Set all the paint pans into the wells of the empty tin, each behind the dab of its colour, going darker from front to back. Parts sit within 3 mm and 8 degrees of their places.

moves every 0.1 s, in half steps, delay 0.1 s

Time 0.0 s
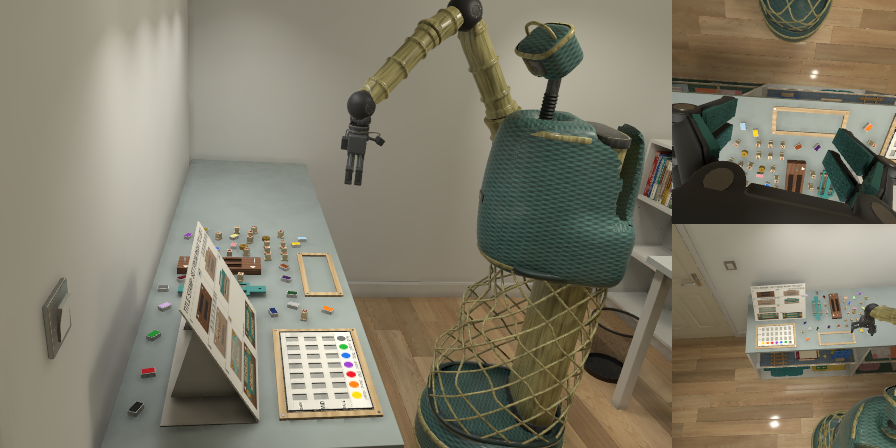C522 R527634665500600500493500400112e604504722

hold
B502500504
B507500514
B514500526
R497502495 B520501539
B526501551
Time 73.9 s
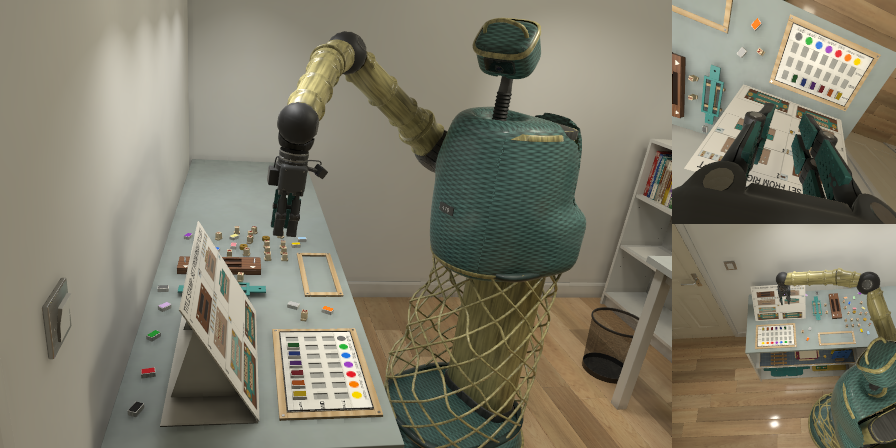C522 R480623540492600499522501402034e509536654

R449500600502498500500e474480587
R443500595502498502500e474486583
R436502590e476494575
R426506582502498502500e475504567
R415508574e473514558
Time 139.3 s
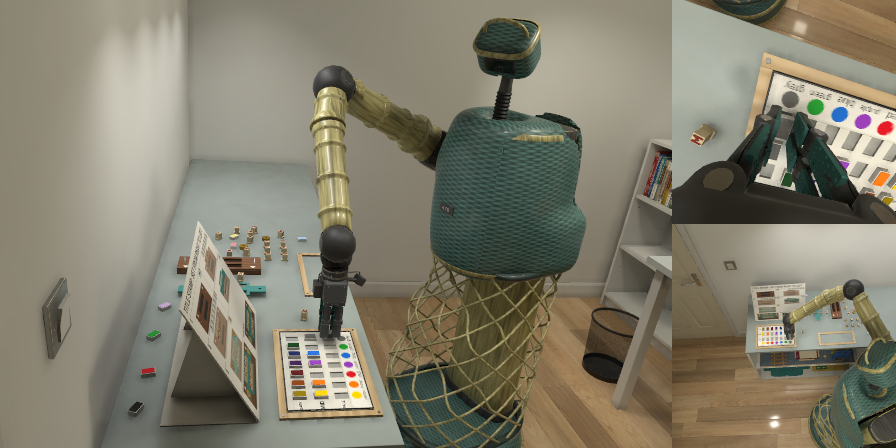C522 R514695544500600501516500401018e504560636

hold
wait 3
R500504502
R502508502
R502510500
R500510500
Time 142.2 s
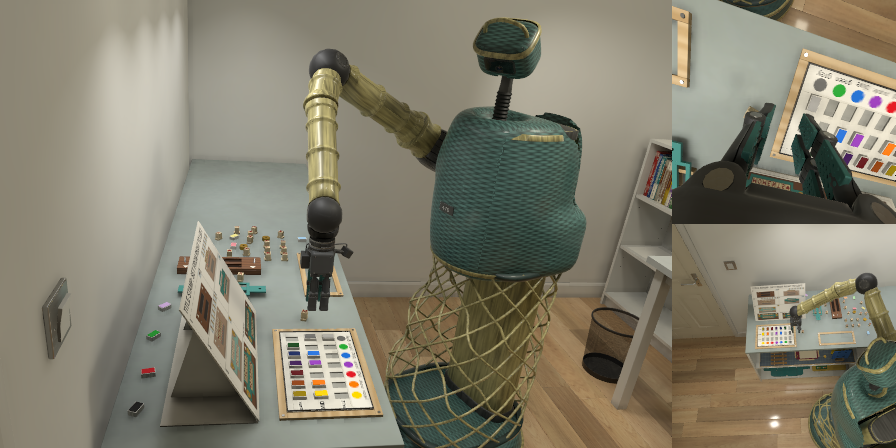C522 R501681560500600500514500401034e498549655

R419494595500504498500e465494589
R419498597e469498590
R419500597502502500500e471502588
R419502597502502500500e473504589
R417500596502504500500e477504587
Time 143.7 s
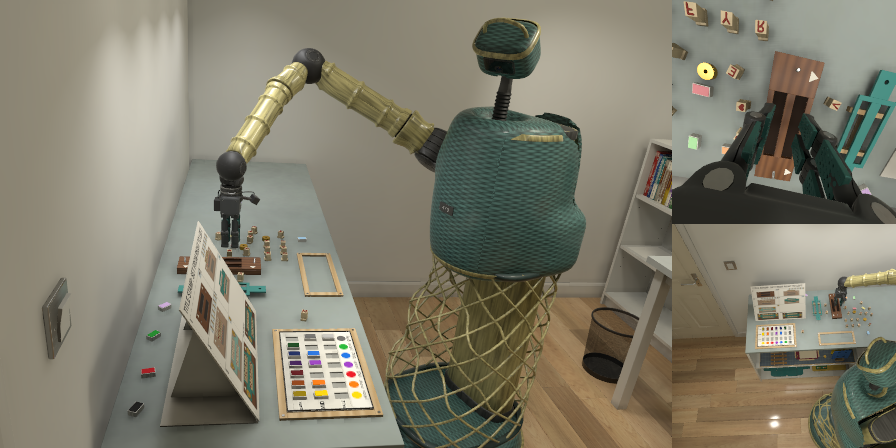C522 R434680637501600499507499400034e483557724

R424500590e500524555
R429502586502502500500e499526547
R432504581502502500500e499526538
R438510572e498524530
R448516561500502500500e496526524
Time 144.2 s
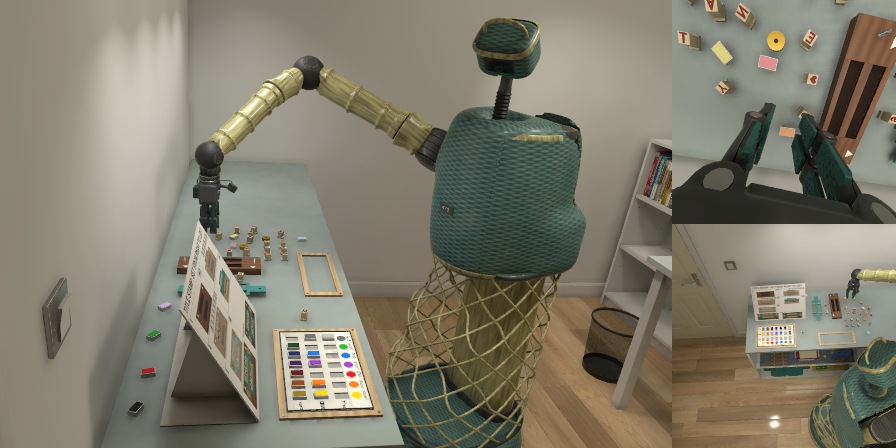C522 R413681660501600500505500400034e483564739

R458522549e495526517
R469526537502502502500e494522509
R481528523
R490526510
R498522502
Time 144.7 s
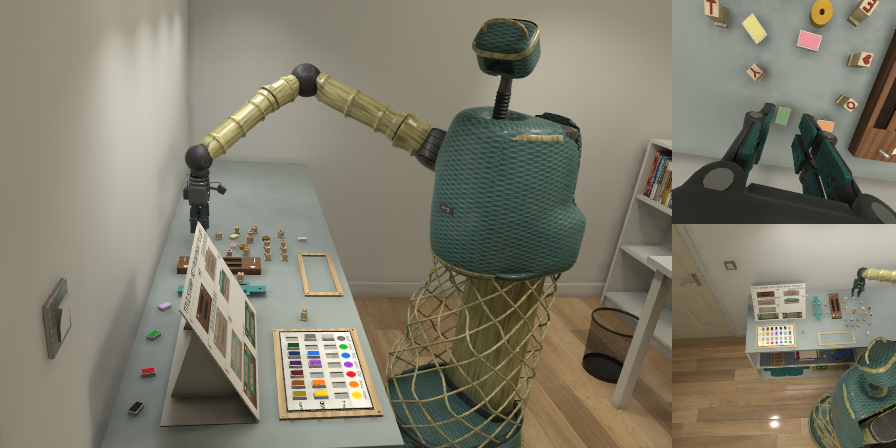C522 R404688671500600500503500400034e481571743

R502516498
R502506498
R502502498
hold
R500500500
hold
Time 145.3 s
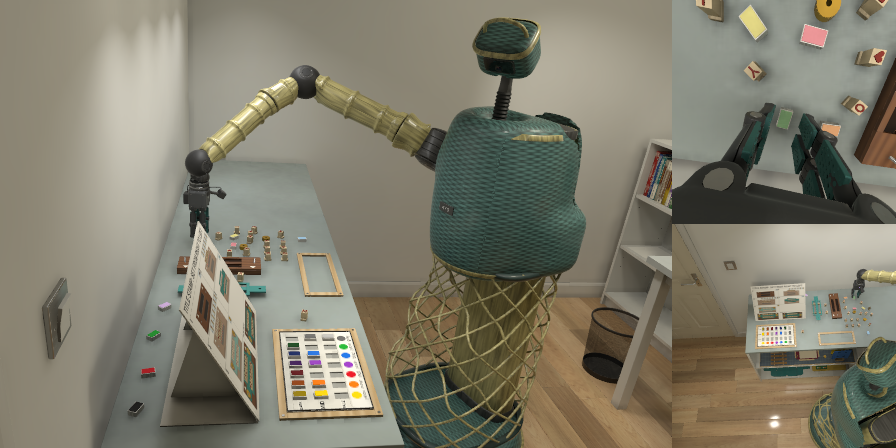C522 R404691671500600500503500400034e480573742

hold
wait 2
R502498498
R503498496
hold
hold
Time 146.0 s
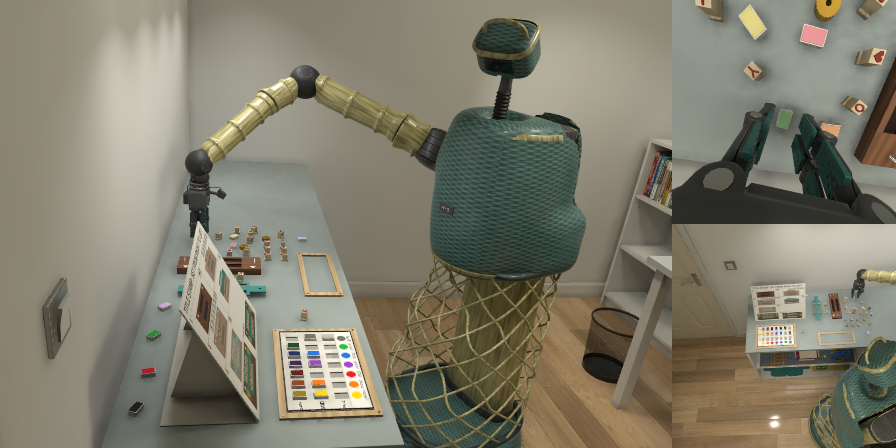C522 R404691671500600500503500400034e480573742

hold
R502512498500498500493
R502524498500496500500
R502530498
R502528498
R502520498
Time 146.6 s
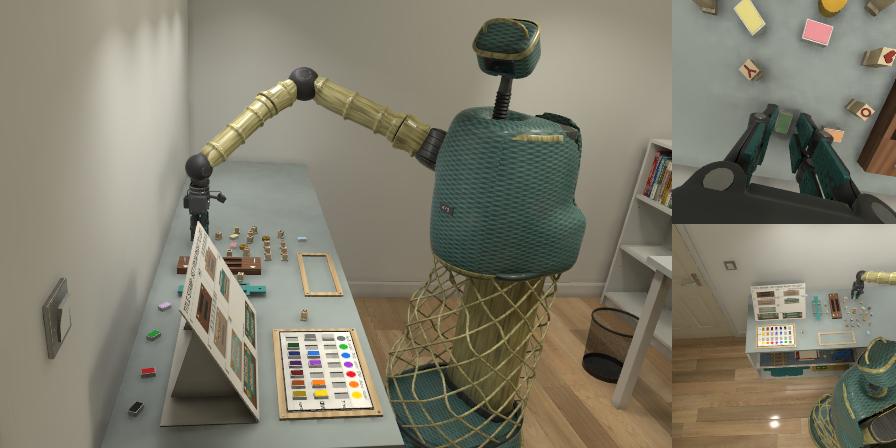C522 R404696671500600500505500400027e479575740

R502508500
R502502500
hold
R500500498500500500473
Re501506506
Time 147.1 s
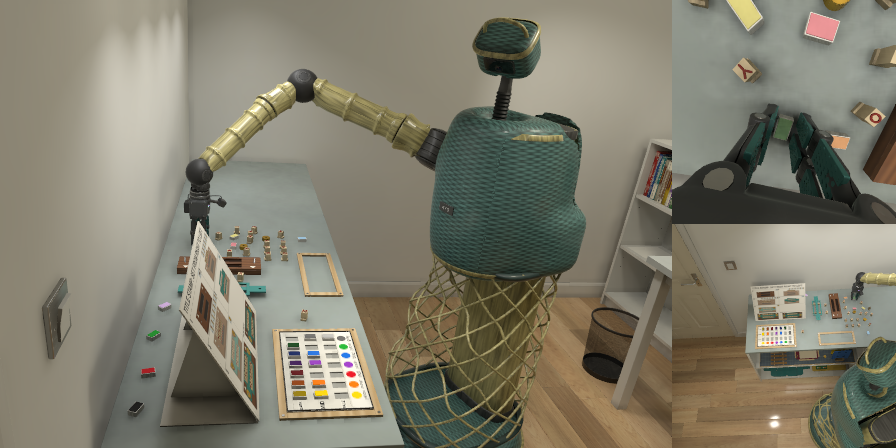C522 R404699671500600500505500400027e479576740

hold
R502498500
hold
hold
R500492500
R500482500
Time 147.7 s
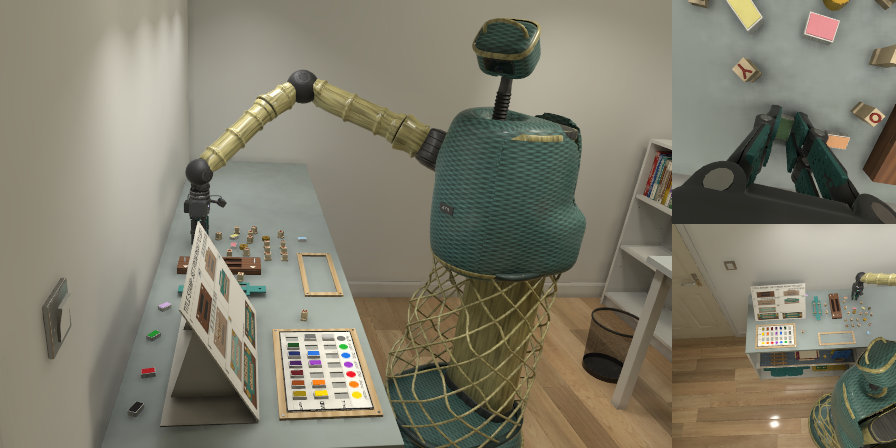C522 R404699671500600500505500400018e479577740

R502470498
R505460493
R514448482
R524442472500498500500e512468502
R540446451e511466494
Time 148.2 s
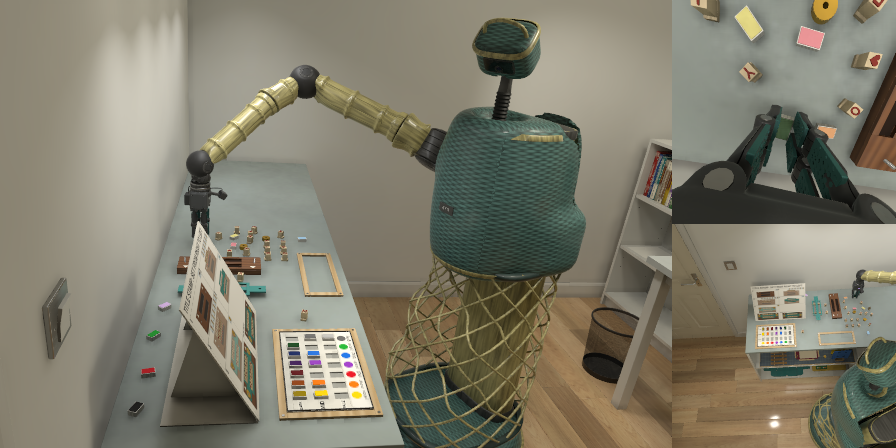C522 R405690669500600500505500400018e481572741

R556456431e508464477
R567472417500498498500e505464462
R572484410e501470453
R577494405500498500500e500472445
R580498401500496500500e499474439
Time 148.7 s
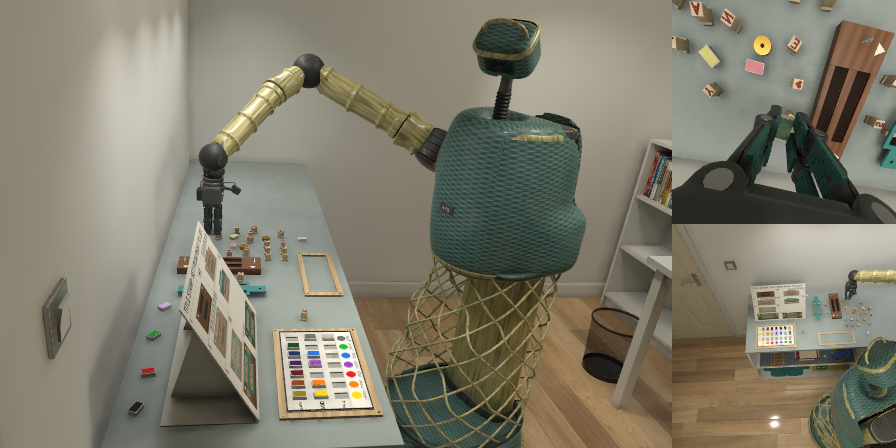C522 R421680651500600500507500400018e483562734

R580498401e500476435
R580496401e501478431
R580498401500498500500e501480429
R580500401e504482423
R580500401498498498500e507484422
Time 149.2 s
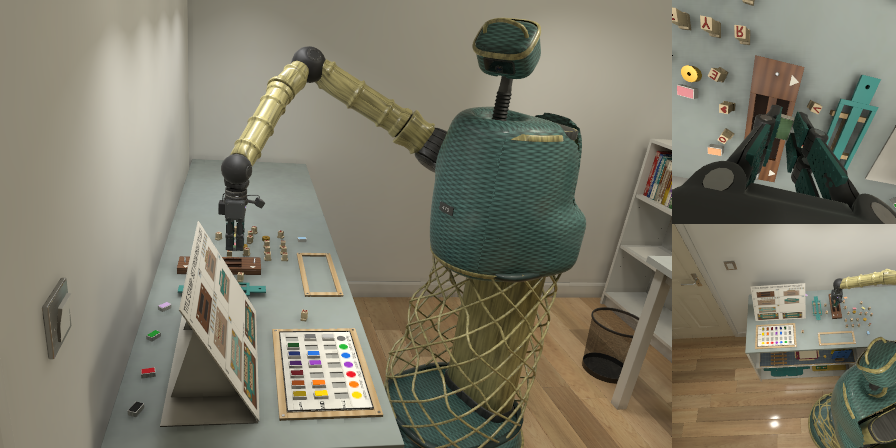C522 R443680624500600501509501400018e483555715

R580498401498498498500e509486420
R580496401498498500500e510486416
R579500403500498500500e512490415
R580500401500498500500e517492412
R580498401498498500500e521494412
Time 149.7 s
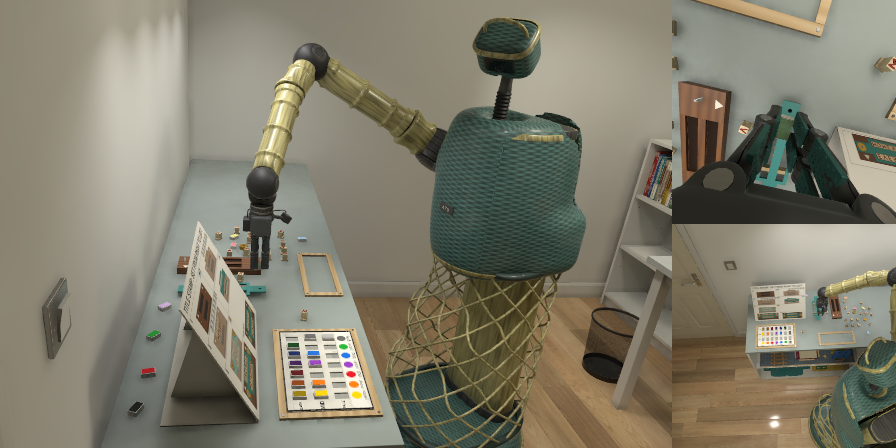C522 R465680597500600500511500401018e486551692

R580496401498496500500e523496413
R579498403e525500413
R579500403e526504413
R577500403498498500500e528506414
R577500407e532506415
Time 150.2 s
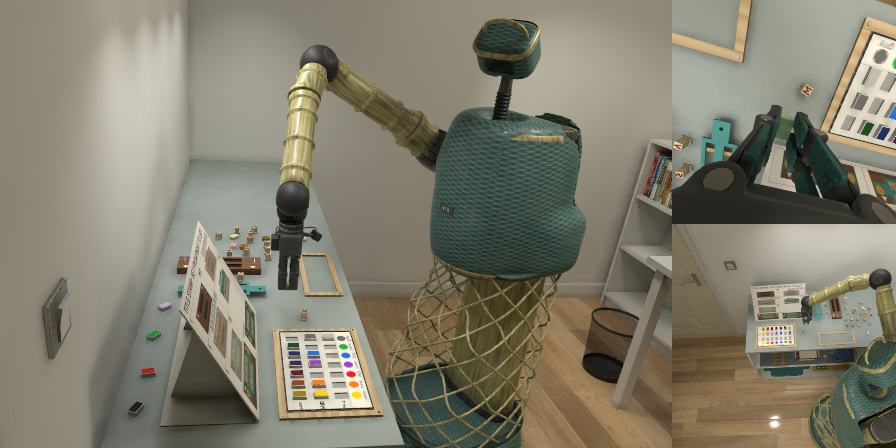C522 R489680568500600500513500401018e495550662

R574500408500498500500e534510419
R569506415e531516422
R564510420498498500500e530518428
R556520431498498500500e528520436
R548530442e523528441
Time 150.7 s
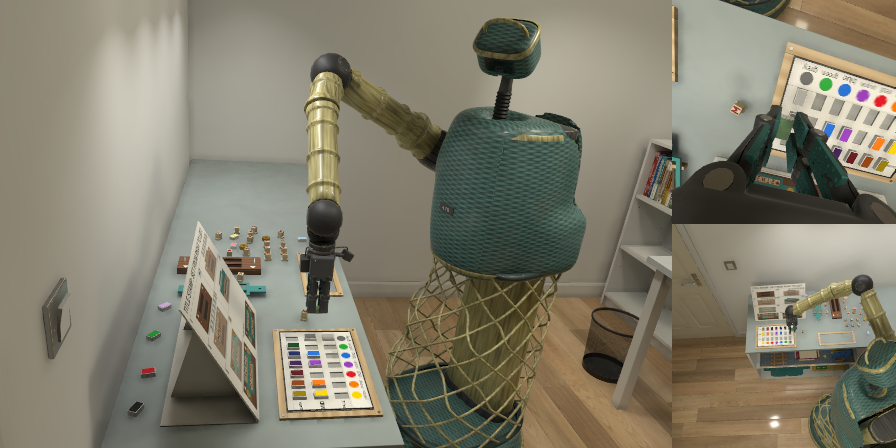C522 R507681546500600501515501401018e503553644

R534538458
R522540472498498500500
R513536486
R505530495
R502522498
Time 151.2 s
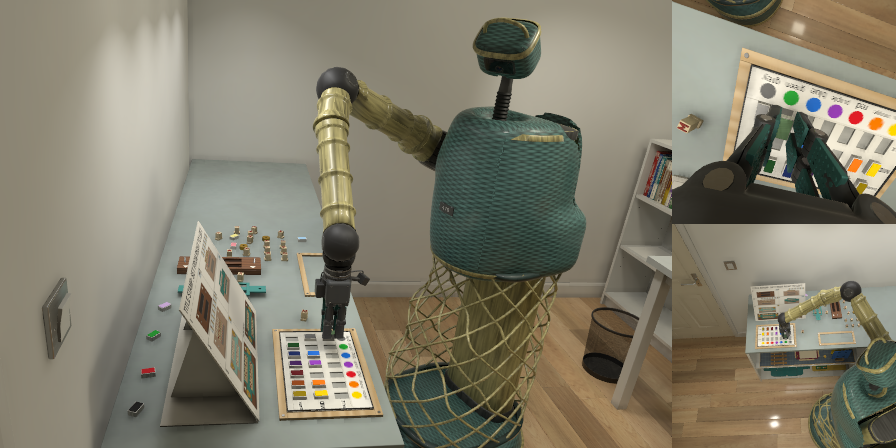C522 R516691536501600500516500401018e507561632

R500516500
R500508500
R500504500
hold
hold
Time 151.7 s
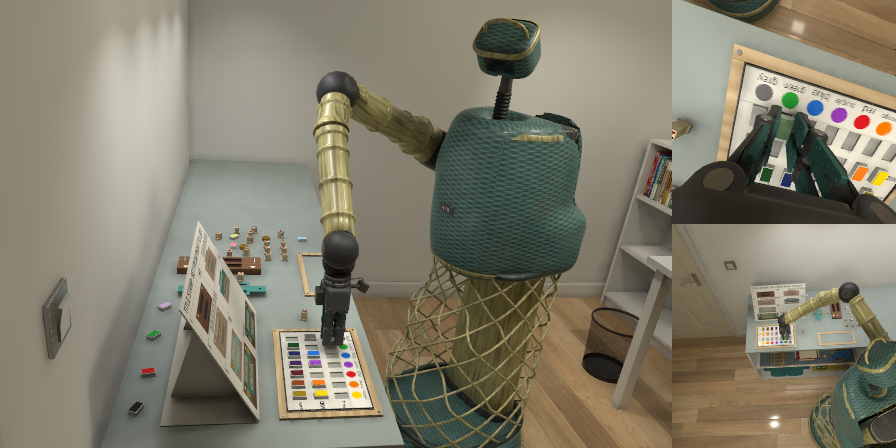C522 R516695535500600500516500401018e507563630

hold
hold
hold
hold
hold
R500500502
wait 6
R500506500
R500510500e496510497
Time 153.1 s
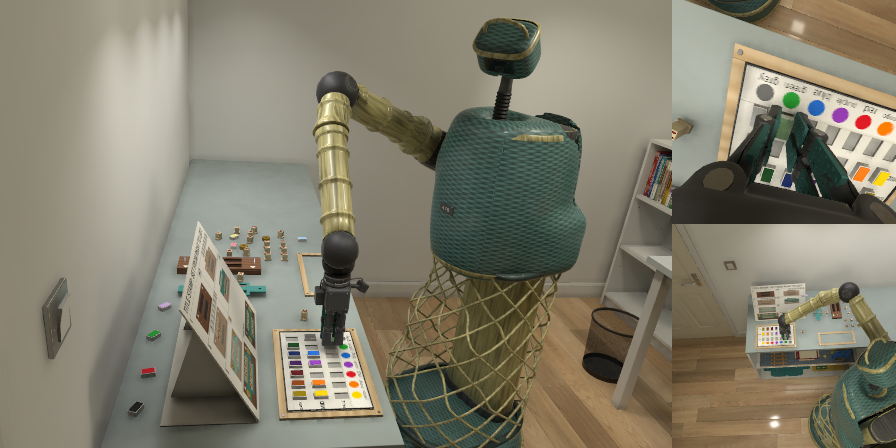C522 R516695536500600500516500401018e507563630

R500512500e496512497
R500510500e498508498
R500508500e499506496
R500508500e499506496
R500506500
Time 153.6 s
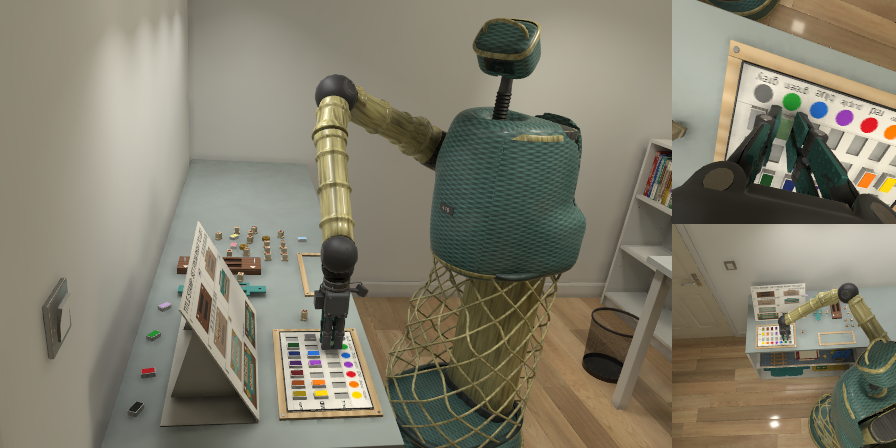C522 R516698536501600500516500401018e506565630

hold
hold
R500502500500500500510
R500502500500500500505
hold
hold
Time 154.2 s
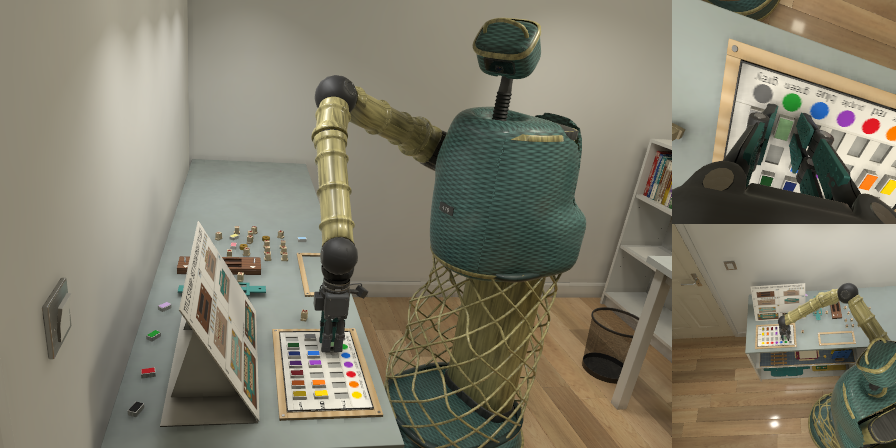C522 R516699535500600500516500401024e506565629

hold
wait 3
R500492500
R500484500
R502472502
R501460506500500500511
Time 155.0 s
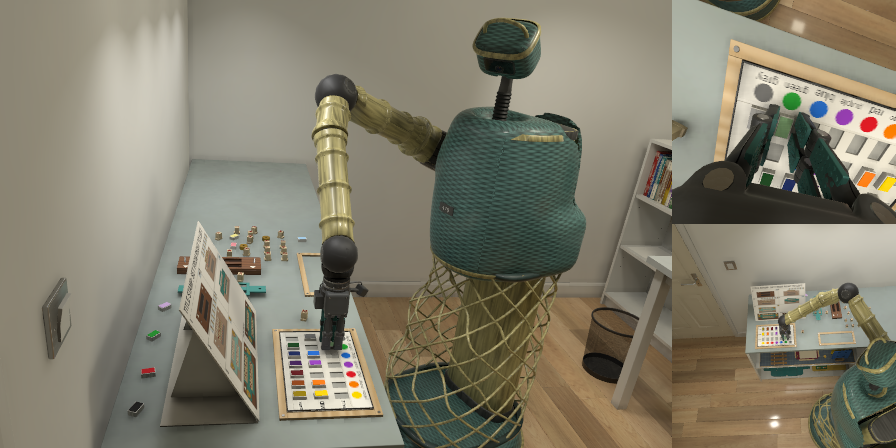C522 R515697536500600500516500401023e507564630

R497448518e497466528
R495444536e492458543
R490448561e489450559
R486458583e484448572
R483472601e481452582
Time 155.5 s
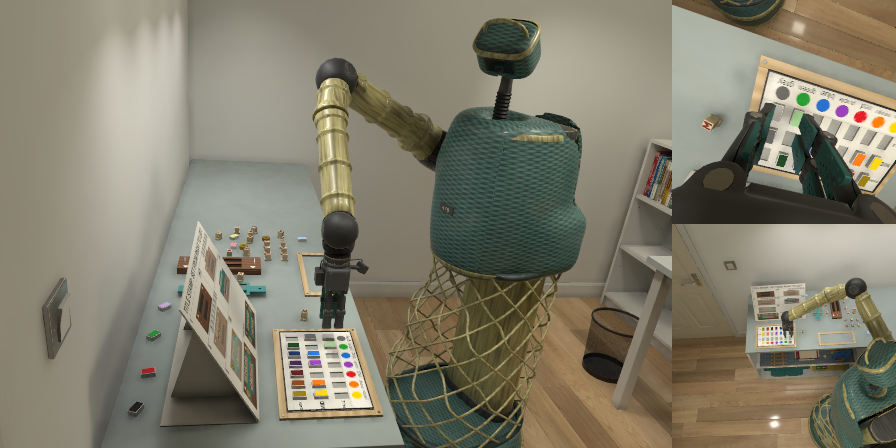C522 R514684544500600500516500401034e506553640

R483486613e480456586
R481496621502498500500e479462588
R481498623e481466590
R481500625e485470593
R481500625e488472593
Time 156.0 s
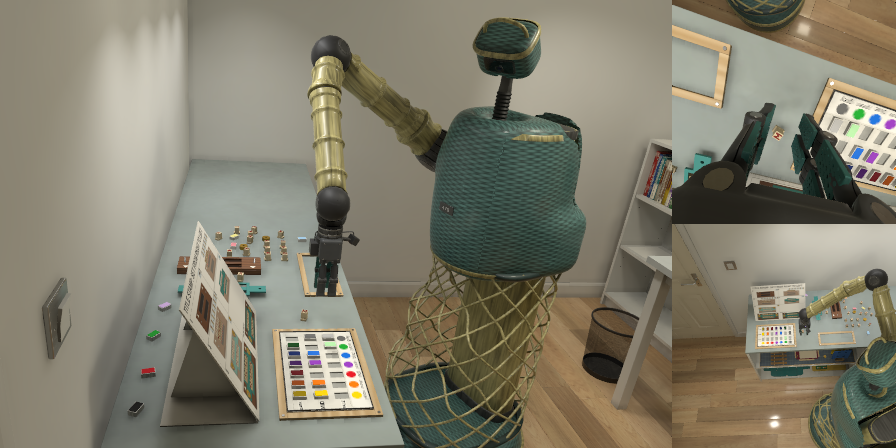C522 R509680574500600499517500401034e500541664

R481502625e490474596
R481502623502498498500e492478596
R481500625e495480601
R478500626e499482604
R479502624502500500500e500486606
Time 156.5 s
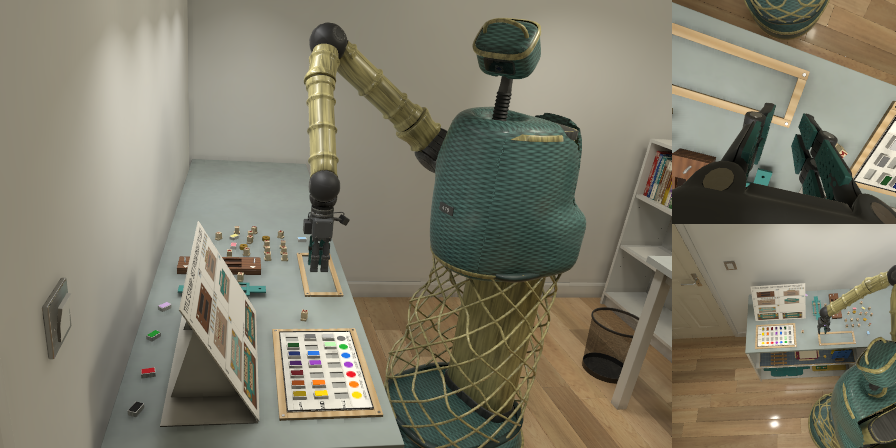C522 R503680608500600499518499402034e498534691

R481502625e506490611
R481500625e511494612
R481500625502498500500e515498617
R479500624e518500619
R479500624e526504619
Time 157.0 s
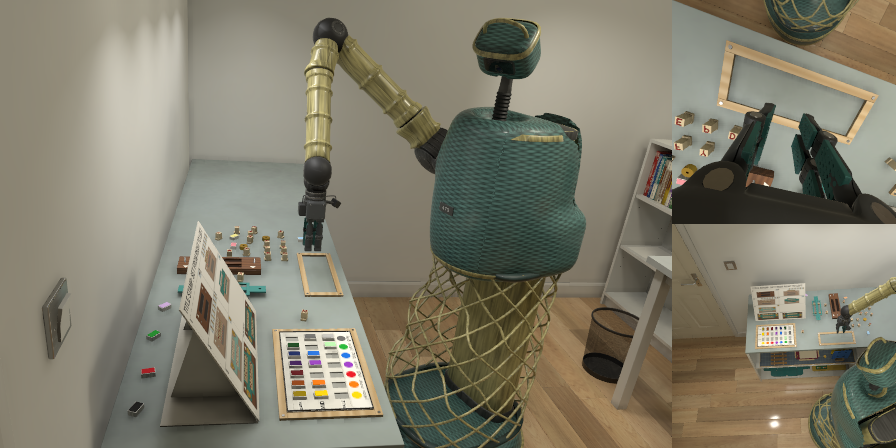C522 R498680643500600499519499402034e500532723

R479500620e531508618
R482502615e535512615
R482504608e539514605
R483506601504498501500e539516593
R485510591e536514578
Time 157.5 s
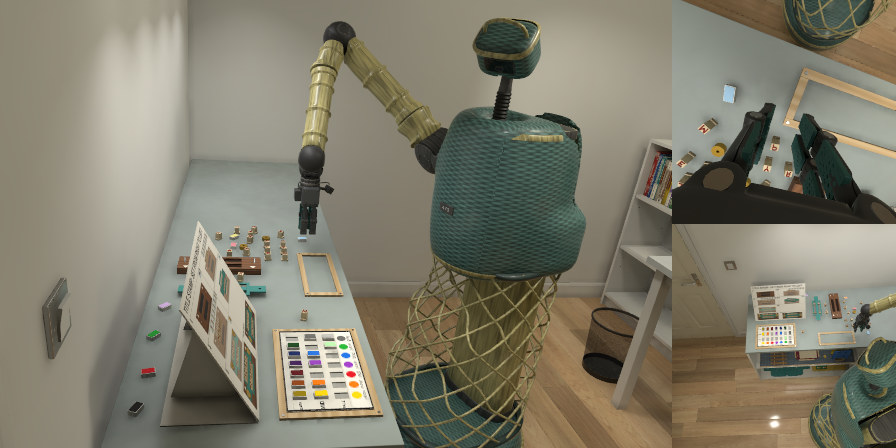C522 R492681677501600499519499402034e510537762

R487516581e529514560
R488522565e517512540
R489526547e506512523
R492528529
R497528516
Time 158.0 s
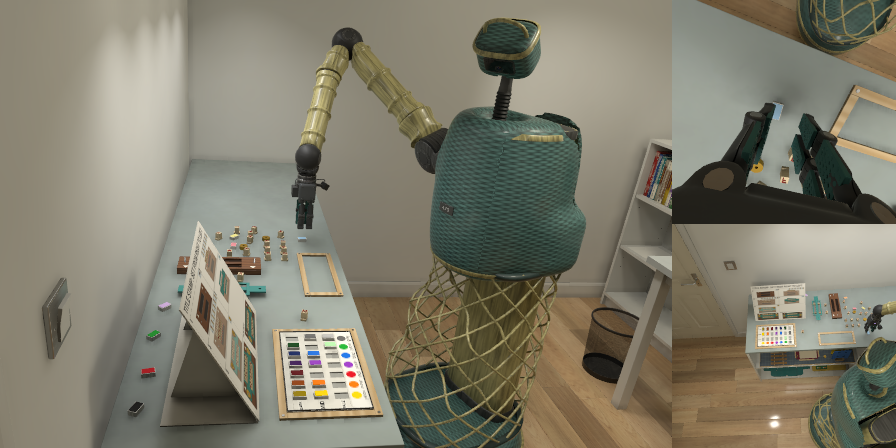C522 R489685694500600499520499402034e515541773

R499522506
R500514500
R500508500
hold
hold
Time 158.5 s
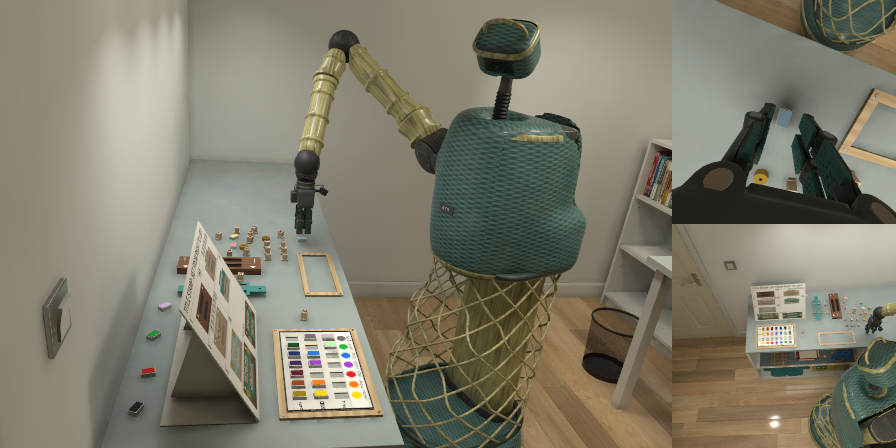C522 R489691696500600500520500402034e512542772

R500500498
hold
hold
hold
R502512500500498500493e493510503
R504526501500496500500e484518499
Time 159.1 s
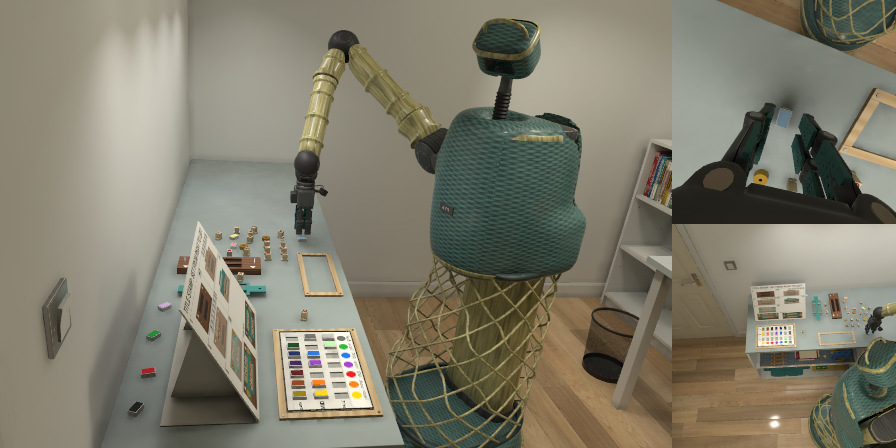C522 R488691696500600500520500402034e512542771

R502532500e479518494
R502530500e479516492
R502520500
R502508500500500502500
R500502500
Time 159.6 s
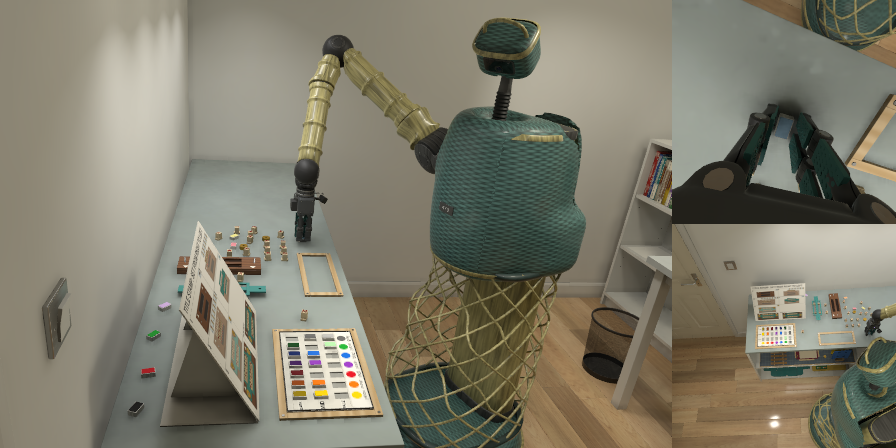C522 R489698696500600500521500402027e507547770

hold
hold
R502500498500500500473
hold
hold
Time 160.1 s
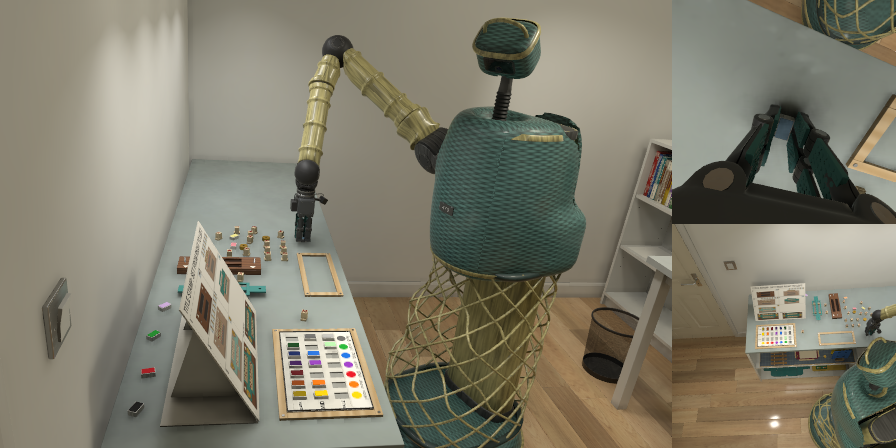C522 R489699696500600500521500402019e507547770

R500498500
hold
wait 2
R500492498
R500482498
R503470496
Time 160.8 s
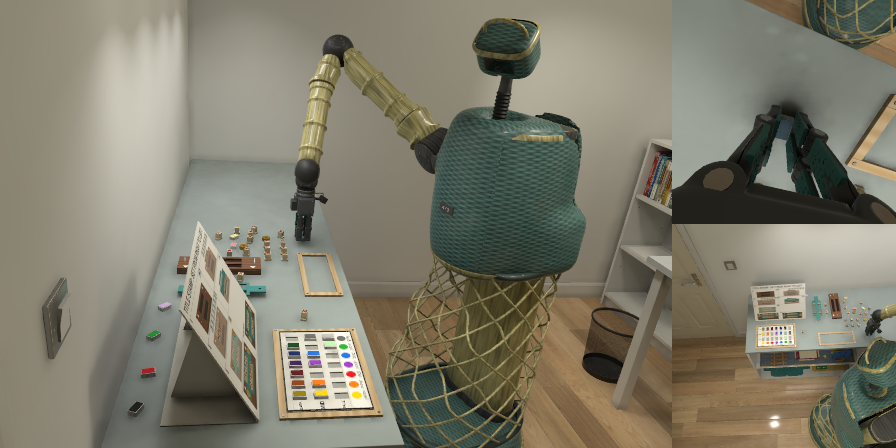C522 R489697696500600500521500402018e507547770

R503458493e524480511
R504448478e524476504
R506442458e517470487
R511448431e496470458
R514458405e476472430
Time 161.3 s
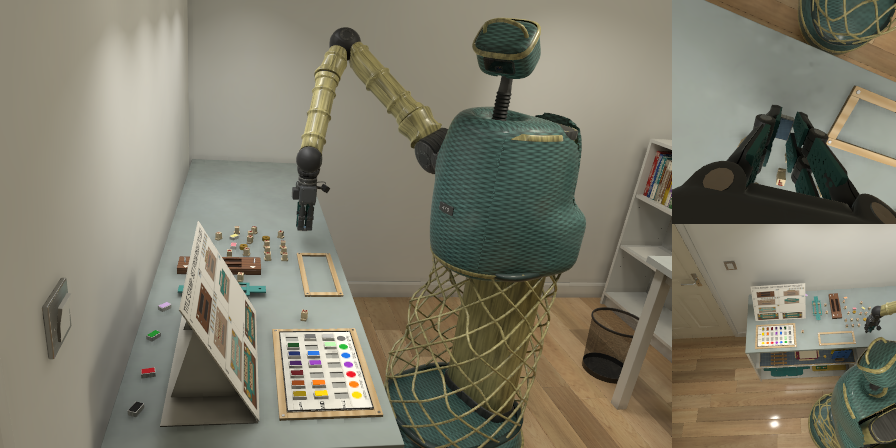C522 R490685690499600500521500402018e513540770

R517476389500502500500e463476405
R519488379e456482388
R520496372e456486378
R521498368e463492375
R521500368496502499500e469496374
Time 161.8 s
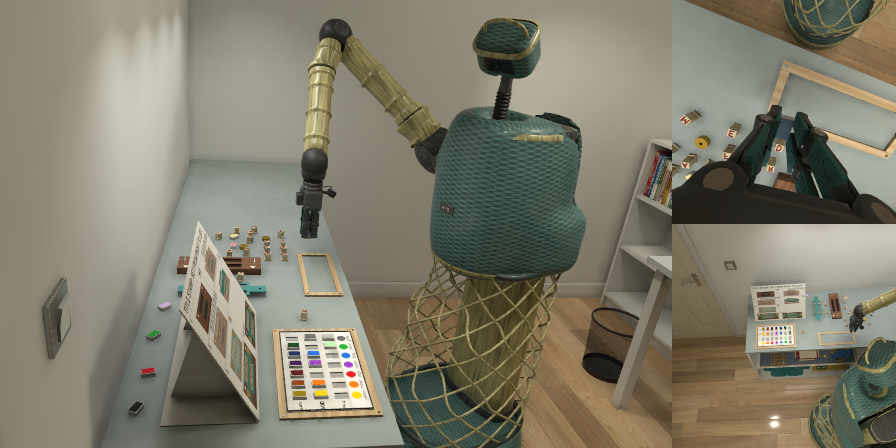C522 R495680658499600501521501402018e504533741

R521500368e474498377
R521500370e480504378
R521500368498502500500e488508382
R519500367e493512387
R519498365e495516387
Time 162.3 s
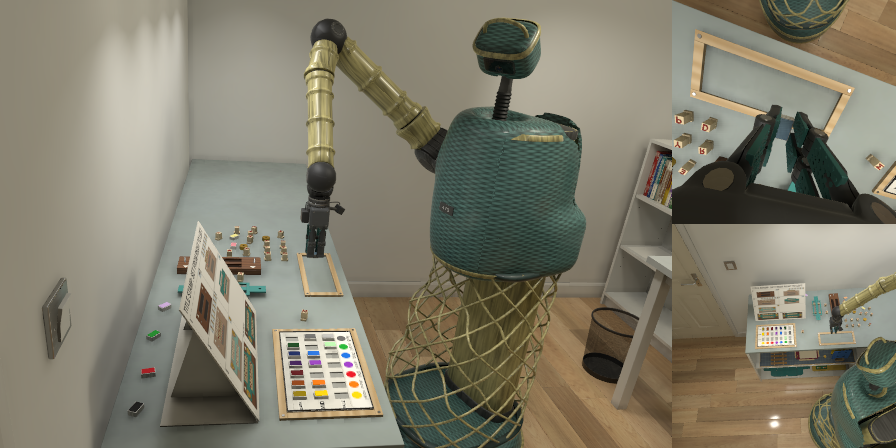C522 R501680622499600501519501402018e498532706

R519498369e498518394
R521500368498502500500e504522395
R521502368e507526398
R519500369e508528402
R519500369496502499500e512530405
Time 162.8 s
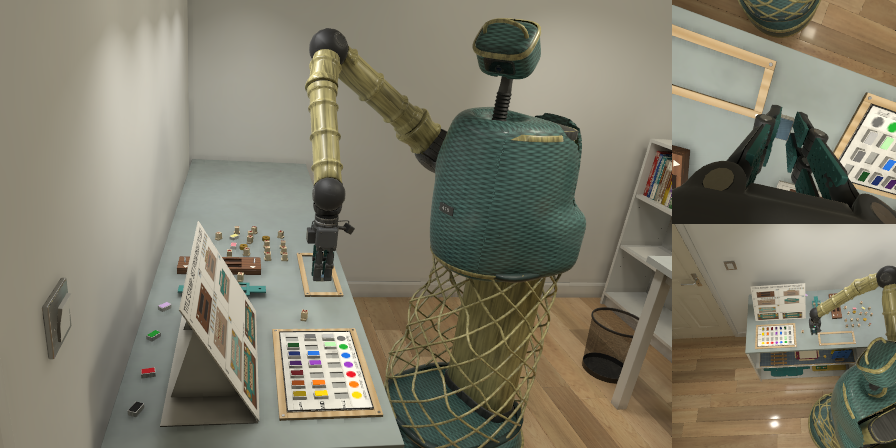C522 R508680586500600501518501402018e499538675

R519500369e516534403
R518500371e518538406
R517500375e519540410
R516504381498502502500e522542415
R514510391e523546419
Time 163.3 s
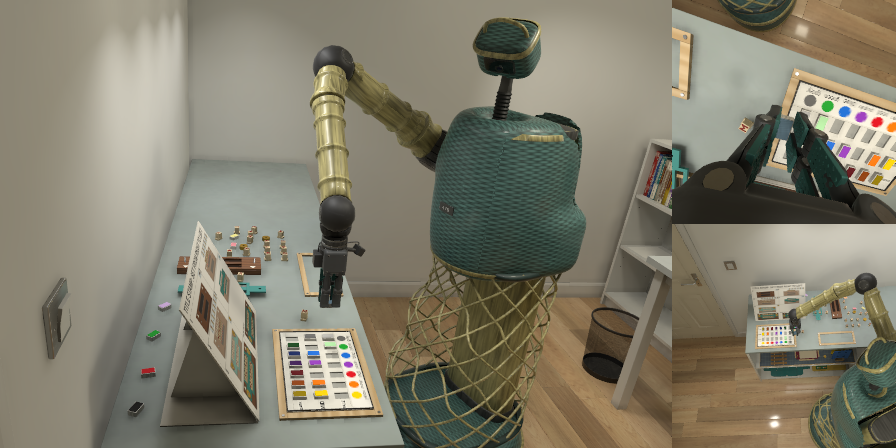C522 R514680548500600501517500401018e504550644

R512520403e522548425
R510528416e518548434
R508536436e514546446
R504542458500502502500e510540459
R500540478
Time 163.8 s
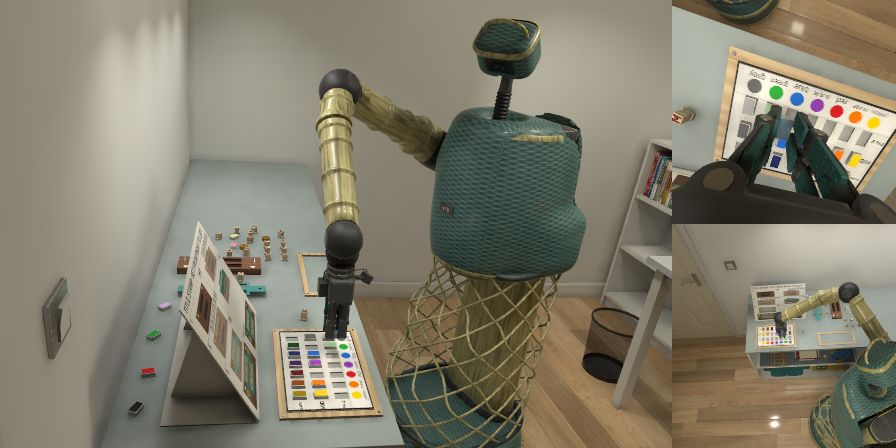C522 R517687529500600500516500401018e509561630

R500534490
R499524496
R500518500
R500512502
hold
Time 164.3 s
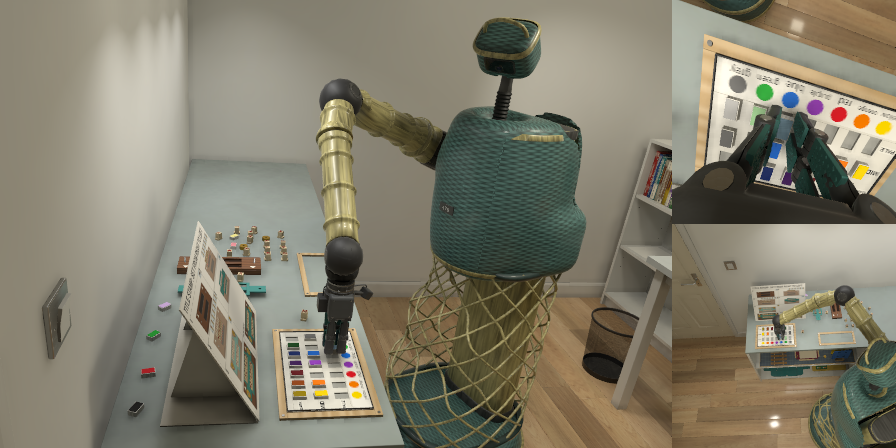C522 R517694527500600500516500401018e510567625

R500500500
R500500500
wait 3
R500504500
R500510500
R500512500
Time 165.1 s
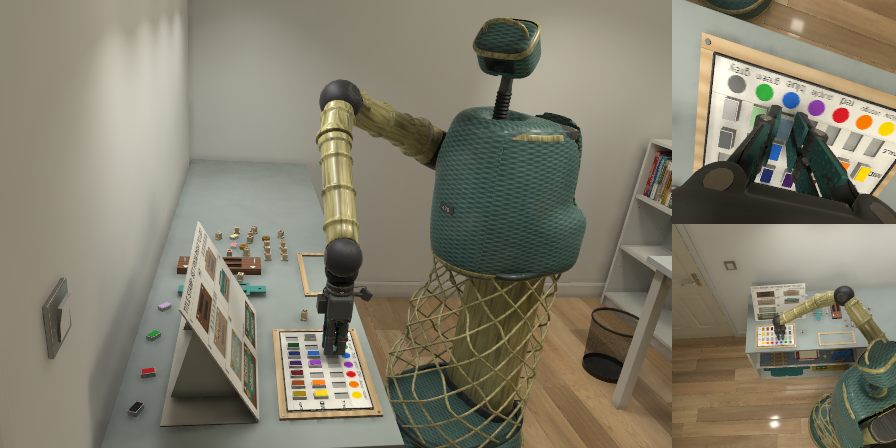C522 R517696527500600500516500401018e510568624

R500510500
R502508500
R502508500
R500506500
hold
